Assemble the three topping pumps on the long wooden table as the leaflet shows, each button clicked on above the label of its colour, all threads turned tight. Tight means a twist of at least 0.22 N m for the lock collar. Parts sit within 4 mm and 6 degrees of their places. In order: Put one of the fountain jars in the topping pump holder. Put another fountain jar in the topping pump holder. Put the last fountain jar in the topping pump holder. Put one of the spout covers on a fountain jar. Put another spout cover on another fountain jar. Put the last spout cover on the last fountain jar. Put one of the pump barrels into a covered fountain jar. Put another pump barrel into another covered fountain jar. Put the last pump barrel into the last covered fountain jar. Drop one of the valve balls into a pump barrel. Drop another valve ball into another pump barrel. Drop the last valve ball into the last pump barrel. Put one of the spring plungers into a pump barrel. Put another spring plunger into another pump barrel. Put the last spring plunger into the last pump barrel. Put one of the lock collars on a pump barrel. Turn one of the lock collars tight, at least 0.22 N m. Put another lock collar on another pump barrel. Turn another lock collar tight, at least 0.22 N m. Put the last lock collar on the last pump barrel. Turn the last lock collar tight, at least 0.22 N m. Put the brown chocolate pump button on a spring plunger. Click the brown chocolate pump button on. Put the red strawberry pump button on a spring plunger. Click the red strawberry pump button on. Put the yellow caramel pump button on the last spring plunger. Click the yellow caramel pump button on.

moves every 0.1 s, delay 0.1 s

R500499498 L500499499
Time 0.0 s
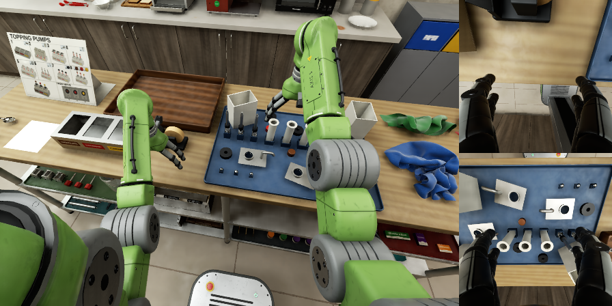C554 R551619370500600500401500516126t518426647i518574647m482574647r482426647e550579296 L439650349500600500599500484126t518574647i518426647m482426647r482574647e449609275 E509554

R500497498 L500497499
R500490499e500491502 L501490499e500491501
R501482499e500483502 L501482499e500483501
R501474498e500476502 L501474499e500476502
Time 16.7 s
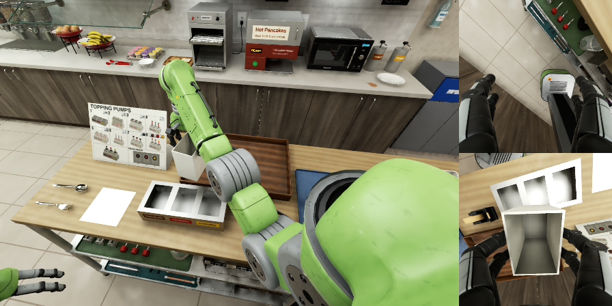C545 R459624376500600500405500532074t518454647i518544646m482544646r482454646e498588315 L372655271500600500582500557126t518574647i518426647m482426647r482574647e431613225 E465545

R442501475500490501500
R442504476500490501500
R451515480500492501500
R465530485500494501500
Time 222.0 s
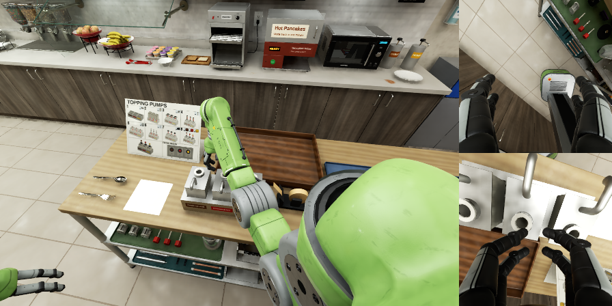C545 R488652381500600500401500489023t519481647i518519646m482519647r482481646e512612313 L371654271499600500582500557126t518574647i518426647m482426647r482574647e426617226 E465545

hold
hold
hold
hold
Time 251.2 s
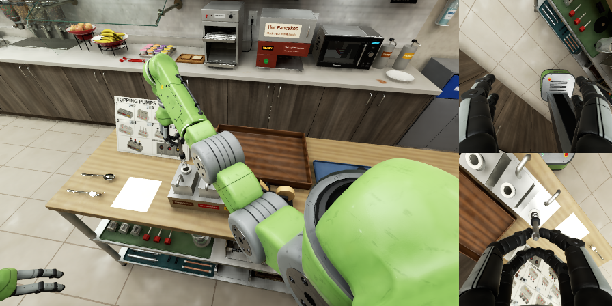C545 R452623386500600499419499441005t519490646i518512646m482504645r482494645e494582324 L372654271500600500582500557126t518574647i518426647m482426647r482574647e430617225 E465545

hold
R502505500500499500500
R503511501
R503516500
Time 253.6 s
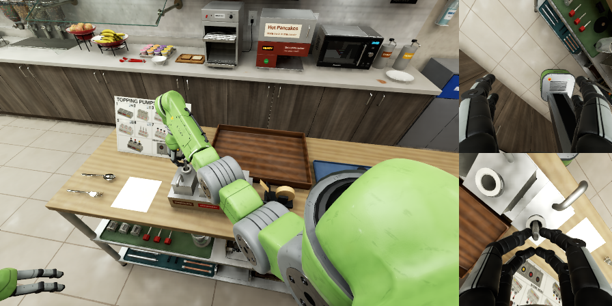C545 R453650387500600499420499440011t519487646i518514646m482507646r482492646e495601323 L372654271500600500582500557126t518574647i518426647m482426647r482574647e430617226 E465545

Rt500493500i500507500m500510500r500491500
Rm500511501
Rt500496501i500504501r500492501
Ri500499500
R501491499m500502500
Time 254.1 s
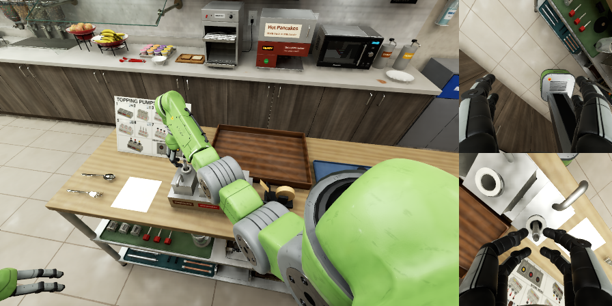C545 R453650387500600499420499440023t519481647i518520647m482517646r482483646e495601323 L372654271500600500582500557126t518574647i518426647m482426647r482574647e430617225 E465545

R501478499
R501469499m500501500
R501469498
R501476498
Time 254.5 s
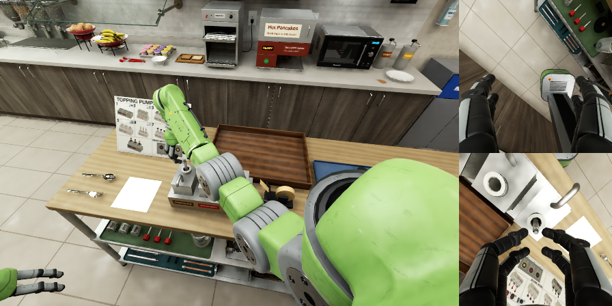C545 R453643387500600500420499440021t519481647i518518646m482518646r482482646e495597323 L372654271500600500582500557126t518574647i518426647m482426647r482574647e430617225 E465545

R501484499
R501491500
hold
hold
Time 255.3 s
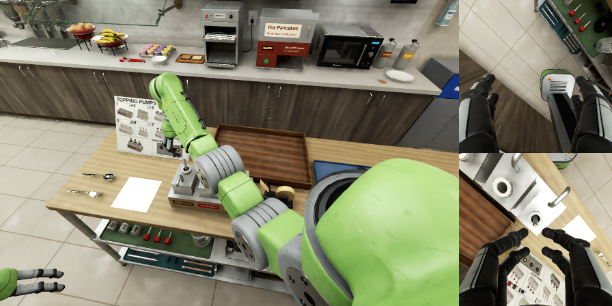C545 R453636387500600499420499440021t519481647i518518646m482518646r482482646e494592324 L372654271500600500582500557126t518574647i518426647m482426647r482574647e430617226 E465545

hold
B497497500
B489488501
B478475502
B470465503
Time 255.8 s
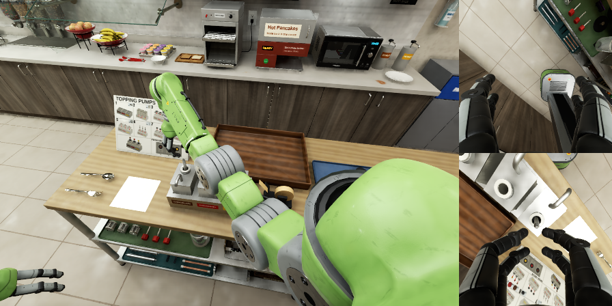C545 R455637386501600499420500440021t519481647i518518646m482518646r482482646e499592323 L374655270501600500582499557126t518574647i518426647m482426647r482574647e435617225 E465545

B465460502
B466460502
B472467502
B482479502
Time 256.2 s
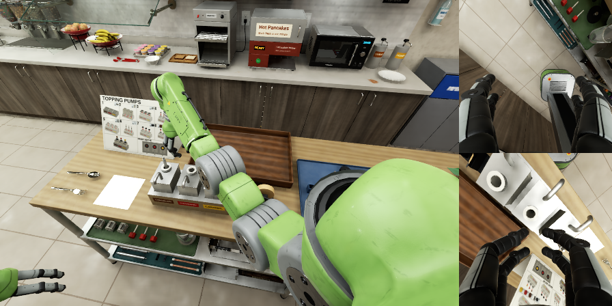C545 R452635387499600500420499440021t519481647i518518646m482518646r482482646e491593325 L371653271499600500582501557126t518574647i518426647m482426647r482574647e426617226 E465545

hold
hold
hold
hold
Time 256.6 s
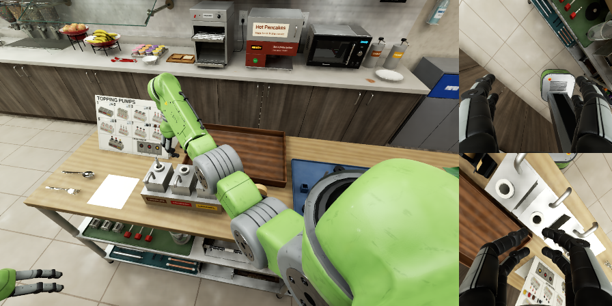C545 R452636386500600499420500440021t519481647i518518646m482518646r482482646e495592324 L372655271500600500582500557126t518574647i518426647m482426647r482574647e431617226 E465545

hold
hold
hold
hold
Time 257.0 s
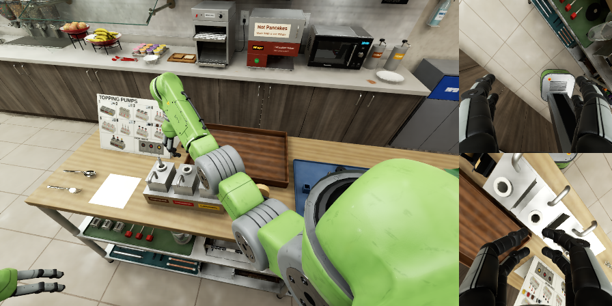C545 R453636387499600499420499440021t519481647i518518646m482518646r482482646e494593324 L372653270499600500582500557126t518574647i518426647m482426647r482574647e429617225 E465545

hold
hold
R513499498500503500500t500499500i500502500m500502500r500498500
R533498497500506500500t500498500
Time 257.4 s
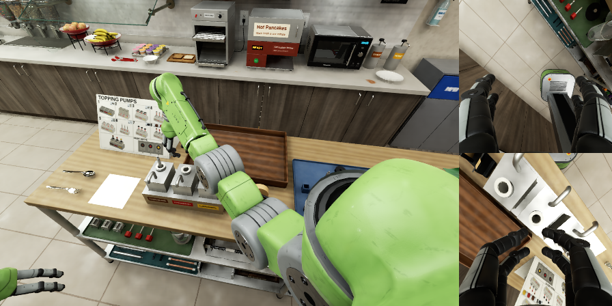C545 R455636386500600499419499441021t519481647i518519646m482519646r482482646e497593324 L373654271500600500582500557126t518574647i518426647m482426647r482574647e431617225 E465545

R552499497500508500500
R563499497500510500500
R568500498500512499500
R569500499500513499500
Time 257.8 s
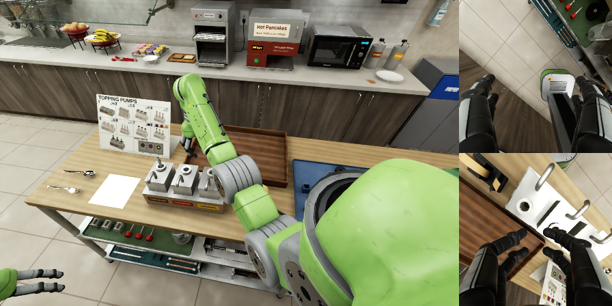C545 R477636386499600500412499453025t519479647i518520646m482520646r482480646e508598319 L372654271500600500582500557126t518574647i518426647m482426647r482574647e430617226 E465545

R567500500499513499500
R568500501499513499500
R568500502499514499500
R569500502499515499500
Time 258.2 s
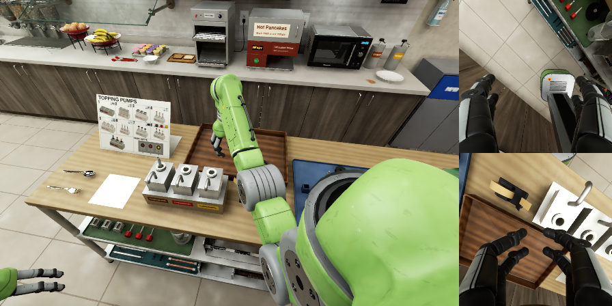C545 R504636387499600500405499470025t519479647i518520646m482520646r482480646e522600316 L372654271500600500582500557126t518574647i518426647m482426647r482574647e430617226 E465545

R569500502500515499500
R569500501500515499500
R568500499500515499500
R567499498500515499500
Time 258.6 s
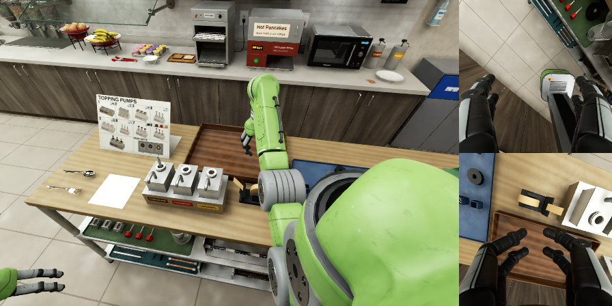C545 R532636387499600500400499491025t519479647i518520646m482520646r482480646e533600315 L372654271500600500582500557126t518574647i518426647m482426647r482574647e429617226 E465545

R567499496500515499500
R567499495500515499500
R566499493500514499500
R567499492500514499500
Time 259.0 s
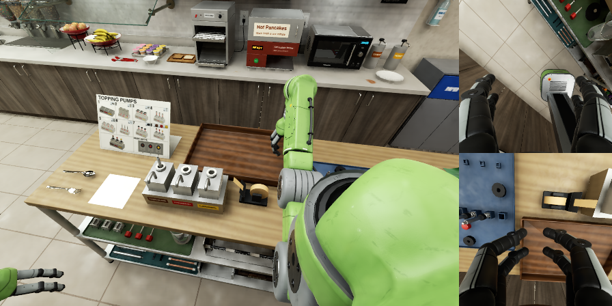C545 R559636386500600500401500512025t519479647i518520646m482520646r482480646e544600315 L372654271500600500582500557126t518574647i518426647m482426647r482574647e429617226 E465545

R566500491500514499500
R566499491500514499500
R566499493500514500500
R566499494500513499500
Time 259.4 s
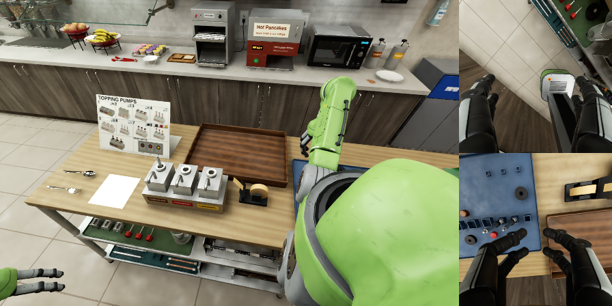C545 R586637383499600499405500532025t519479647i518520646m482520646r482480646e557599317 L372654271500600500582500557126t518574647i518426647m482426647r482574647e429617226 E465545

R566500496500512499500
R564503497501512499500
R557512497501510499500
R546522497501508499500
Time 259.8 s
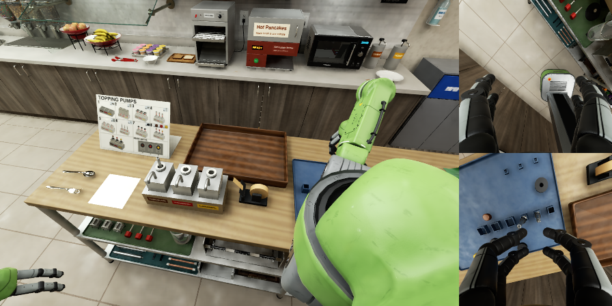C545 R612639382499600499412500547025t519479647i518520646m482520646r482480646e571597321 L372654271500600500582500557126t518574647i518426647m482426647r482574647e429617226 E465545

R527527498501505499500
R509525499
R499518499
R497510499
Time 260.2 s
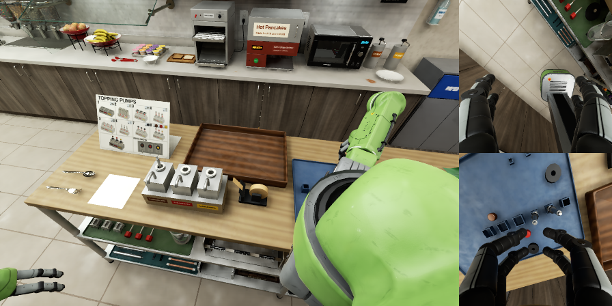C545 R619649382499600499414500551025t519479647i518520646m482520646r482480646e575602321 L371654271500600500582500557126t518574647i518426647m482426647r482574647e429617226 E465545

R498504498
hold
hold
hold
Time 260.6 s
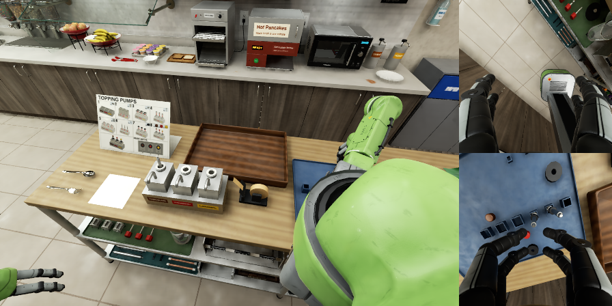C545 R619650382500600499414500551025t519479647i518520646m482520646r482480646e575603321 L372654271500600500582500557126t518574647i518426647m482426647r482574647e429617226 E465545

R500499499
hold
hold
hold
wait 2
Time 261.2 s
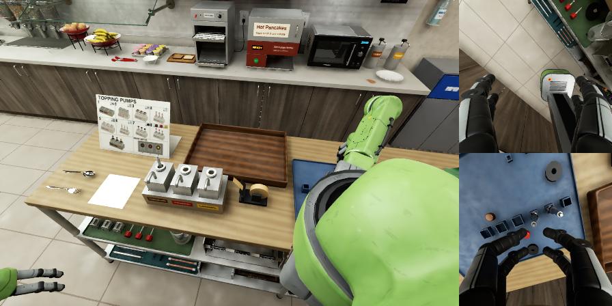C545 R619650382500600499414500551025t519479647i518520646m482520646r482480646e575603321 L372654271500600500582500557126t518574647i518426647m482426647r482574647e429617226 E465545

R499499497
hold
Re496479496
R499498499
hold
R500500498
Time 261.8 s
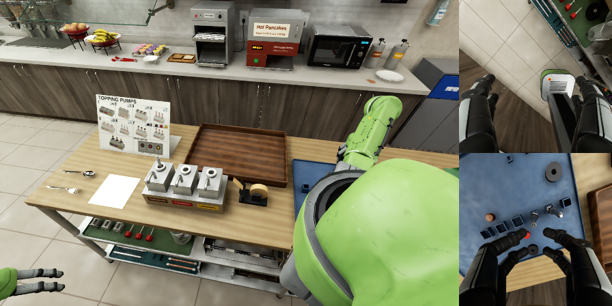C545 R619650382500600499414500551025t519479647i518520646m482520646r482480646e574603321 L372654271500600500582500557126t518574647i518426647m482426647r482574647e429617226 E465545

R501510498
R503521498501500500500
R502528498
R501528499
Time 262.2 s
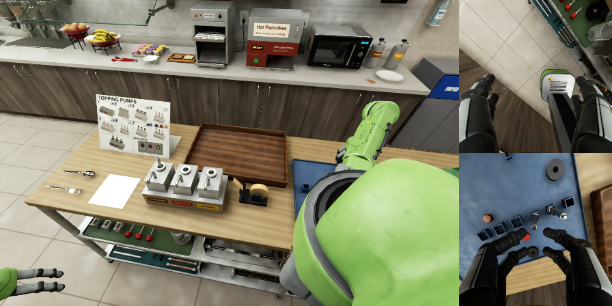C545 R620658381500600500414500551025t519479647i518520646m482520646r482480646e575607320 L372654271500600500582500557126t518574647i518426647m482426647r482574647e429617226 E465545

R500523499
R499516498
R499509498
R499505498
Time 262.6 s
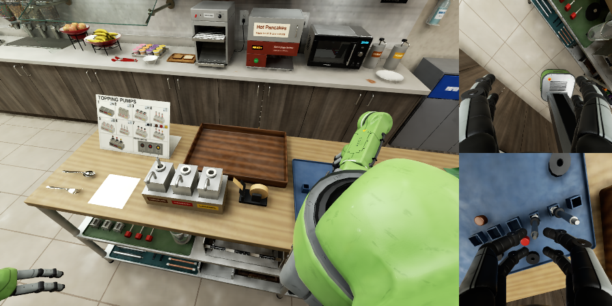C545 R620666381500600500414500551025t519479647i518520646m482520646r482480646e574610319 L372654271500600500582500557126t518574647i518426647m482426647r482574647e429617226 E465545

hold
hold
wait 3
Rt500506500i500495500m500495500r500505500
hold
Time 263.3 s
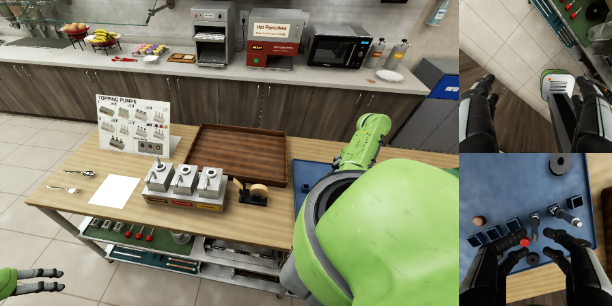C545 R620666381500600500414500551023t519480647i518520646m482519646r482481646e574610319 L372654271500600500582500557126t518574647i518426647m482426647r482574647e429617226 E465545

Rt500506500
Rt500506500i500495500m500495500r500505500
Rt500506500i500495500m500495500r500505500
Rt500506500i500495500m500495500r500505500
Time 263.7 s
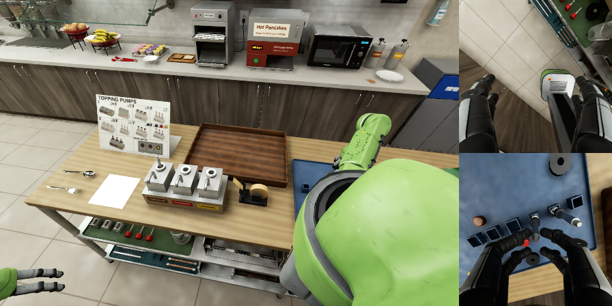C545 R620666381500600500414500551010t519488647i518514647m482513647r482487647e574610320 L372654271500600500582500557126t518574647i518426647m482426647r482574647e429617226 E465545

Rt500501499i500500499m500495500r500505500
Rt500500499i500500499m500495500r500505500
Rm500495500r500505500
Rm500495500r500505500
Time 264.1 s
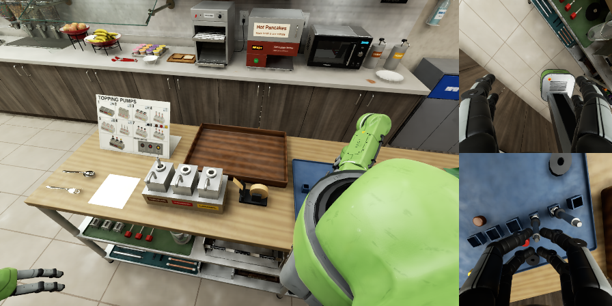C545 R620666381500600500414500551011t519488647i518515647m482508647r482492647e574610320 L372654271500600500582500557126t518574647i518426647m482426647r482574647e429617226 E465545

Rt500509497i500488496m500489495r500511495
Rt500518492i500476489m500478487r500522487
Rt500524487i500467482m500470479r500530479
hold
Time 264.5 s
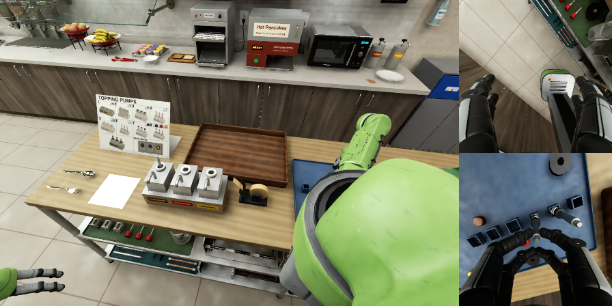C545 R620666381500600500414500551006t519491646i518513646m482505646r482495646e574610319 L372654271500600500582500557126t518574647i518426647m482426647r482574647e429617226 E465545

Rt500523487i500467481m500470480r500530480
hold
R500491498
R500478498
R500461499
R500447499
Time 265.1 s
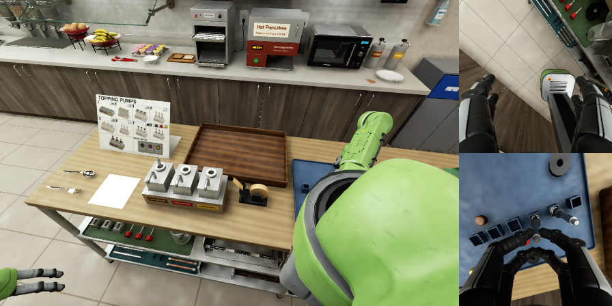C545 R620661381500600500414500550005t519491646i518513646m482505645r482495645e574608320 L372654271500600500582500557126t518574647i518426647m482426647r482574647e429617226 E465545

R500438498
R500434498
R496433501
R489435504499498500500
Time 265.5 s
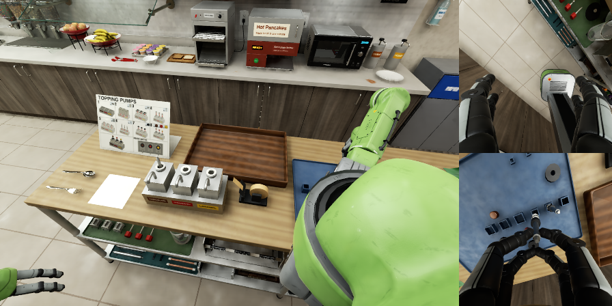C545 R620636382500600501414500551005t519491646i518513646m482505645r482495645e576593322 L372654271500600500582500557126t518574647i518426647m482426647r482574647e429617226 E465545

R476444510499495500500
R461457517499492500500
R449473523499489500500
R442487526500488500500e471481511 Le500501500
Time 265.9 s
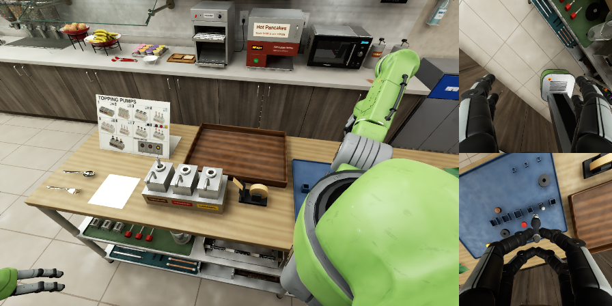C545 R608616387501600500410501543005t519491646i518513646m482505645r482495645e568580326 L372654271500600500582500557126t518574647i518426647m482426647r482574647e429617226 E465545

R440495526500488501500
R439499523500488501500
R439499520500488501500
R438499518500487500500
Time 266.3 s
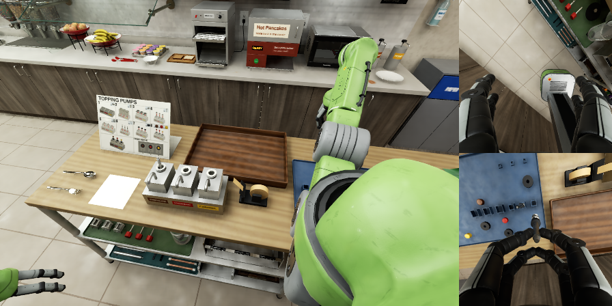C545 R584616398500600500404501527005t519491646i518513646m482505645r482495645e557578330 L372655271500600500582500557126t518574647i518426647m482426647r482574647e429618225 E465545

R437499515500487500500
R436499513501488501500
R435498510501488501500
R435499507500487501500
